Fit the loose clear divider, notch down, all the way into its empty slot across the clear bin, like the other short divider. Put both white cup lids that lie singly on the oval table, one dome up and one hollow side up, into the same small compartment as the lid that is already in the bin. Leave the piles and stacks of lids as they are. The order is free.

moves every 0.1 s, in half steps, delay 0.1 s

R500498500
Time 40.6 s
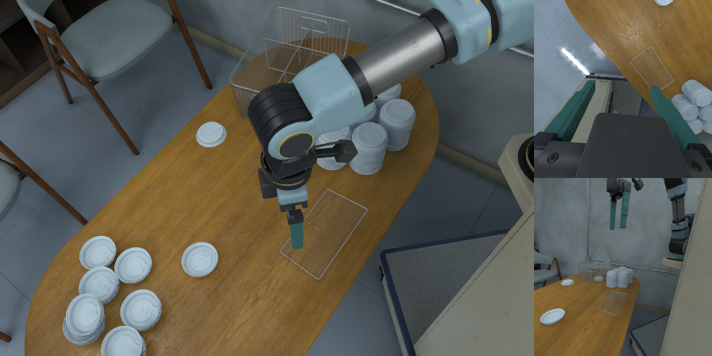C557 R498668338501600500484500599080e581588369

R499504506
R494510517500502502500
R485522535501504504500
R474536554499504506500
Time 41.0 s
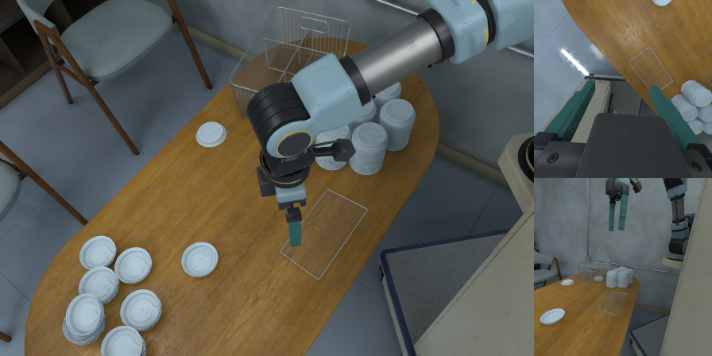C557 R496671341499600501486499599080e580588370

R466550570499506508500
R461554579501508510500
R462556582501508510500
R462558584501508510500
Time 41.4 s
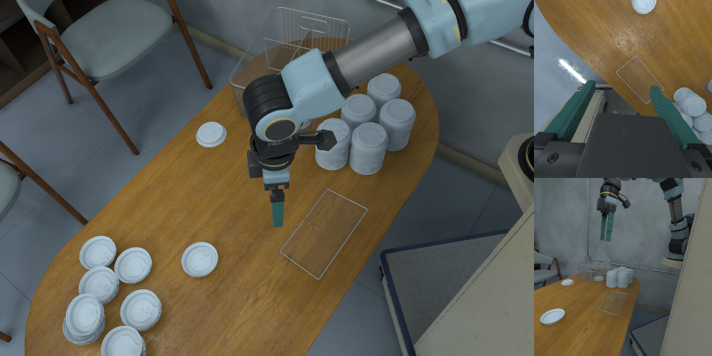C557 R488683358493600501491498600080e576590375

R460558585501508510500
R460558583499508510500
R460558583499508510500
R460558583501508510500
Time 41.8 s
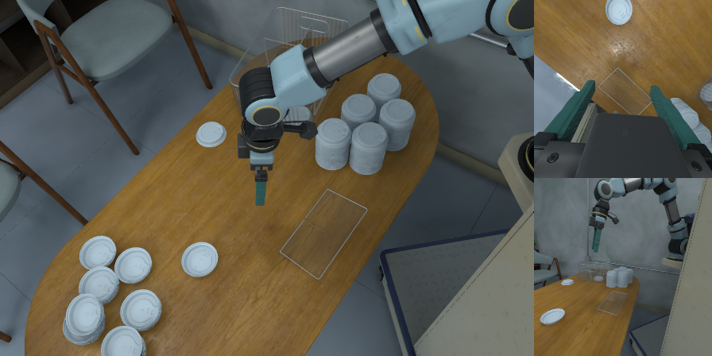C557 R479696376486599502497498600080e570594381

R460558583501508510500
R460556583501508510500
R460556583501506510500
R460556583499508510500
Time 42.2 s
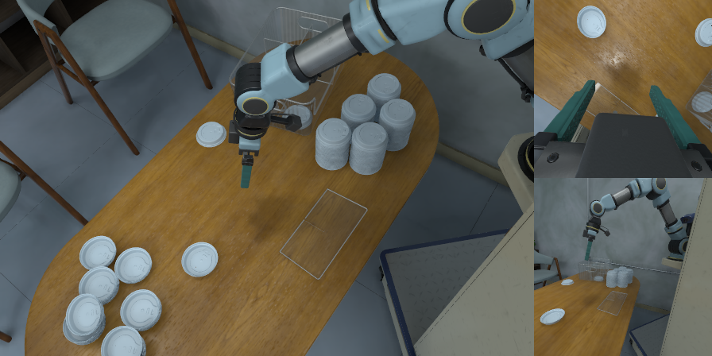C557 R470709394480598503503497600080e561601388

R462558582499508510500
R460558583501508510500
R460558583501508510500
R462556584501508510500
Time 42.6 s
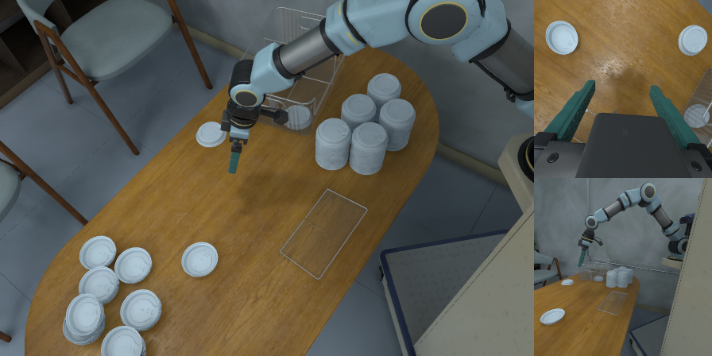C557 R461722412473596505509498600080e553611397

R462556584501508510500
R460556583502508512500
R460556583502508512500
R462556582499508510500
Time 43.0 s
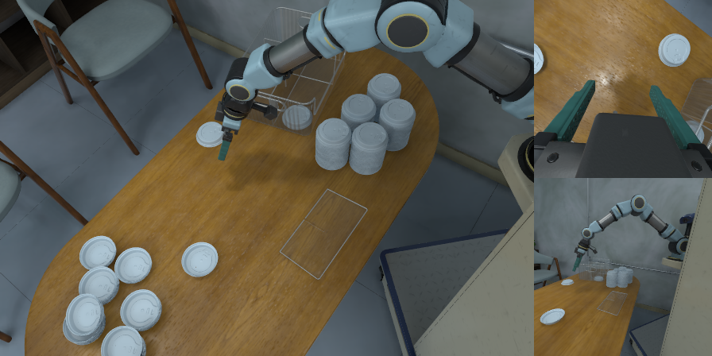C557 R452735430467594508515498599080e546624407

R462556582499508510500
R460556583501506510500
R460556583501506510500
R462556582501508510500
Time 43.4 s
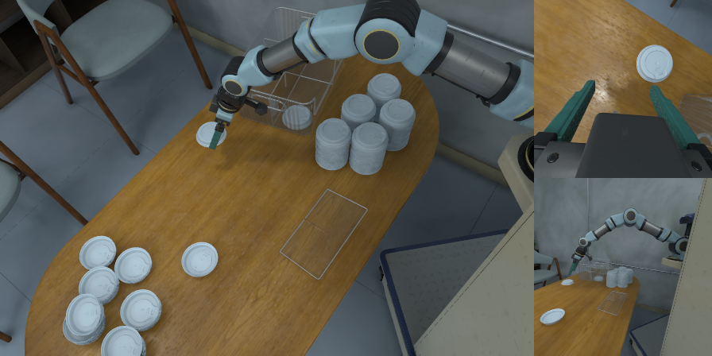C557 R444748448461592509521499598080e541642418

R463552578501508510500
R466548572501508510500
R474538556501506508500
R483524537501504506500
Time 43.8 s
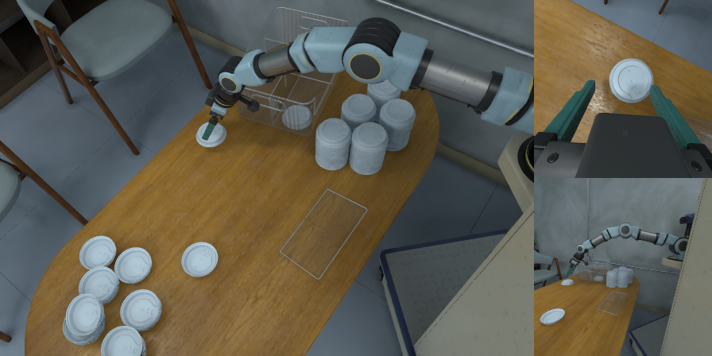C557 R436759464456589512526500597080e539663425

R490510518
R497502507500500502500
hold
hold
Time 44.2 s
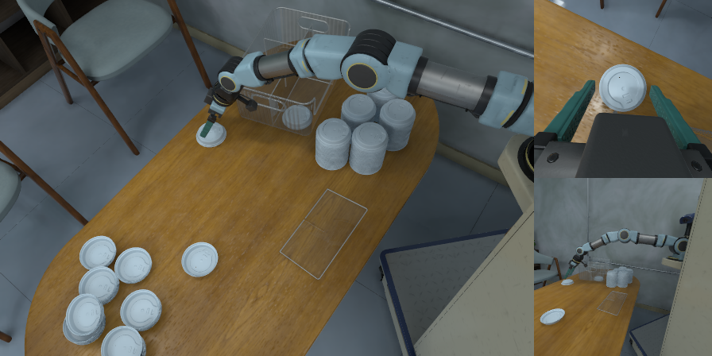C557 R435760466455588512527500596080e539667426

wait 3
R502496500
hold
R500496500
hold
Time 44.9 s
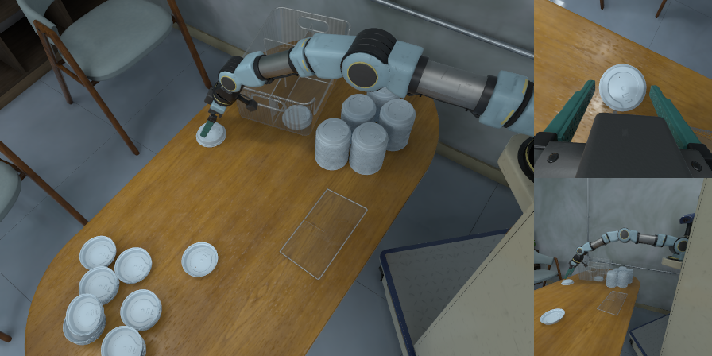C557 R435760466455588512527500596080e539666426

hold
R500506500
R496516503
R494528503
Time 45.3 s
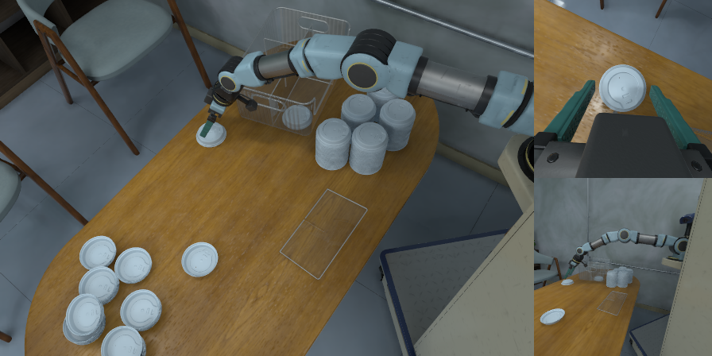C557 R435761466455588512527500596080e539669426

R490534503
R494532503
R498526502
R498516500
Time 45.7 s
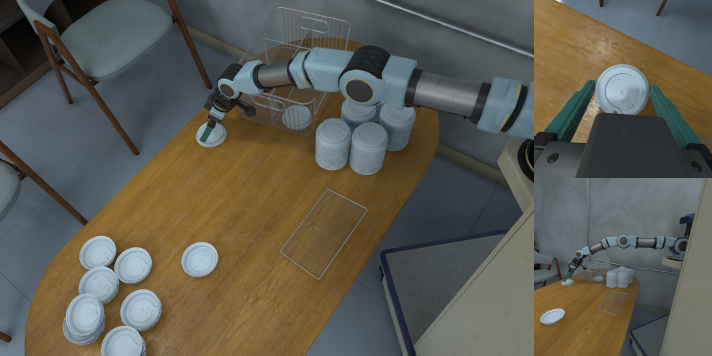C557 R433768467455588512527500596080e539680425

R500510500
R500504500
hold
hold
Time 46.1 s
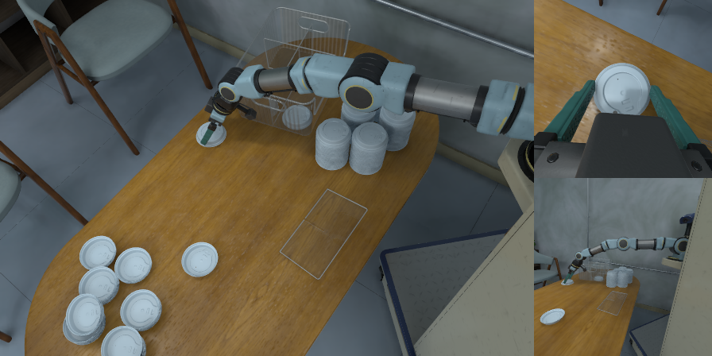C557 R433770467455588512527500596080e539682425

hold
hold
R502498498500500500497
R502498500500500500496
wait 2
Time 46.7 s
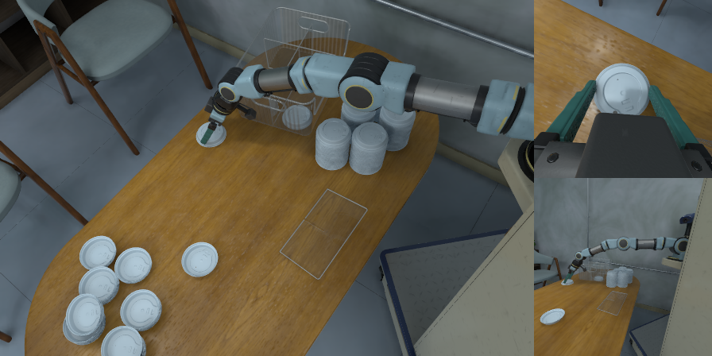C557 R433770467455588513527500596077e539681425

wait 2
R500494500
R500484500
R500468500
R502460500
R502464500
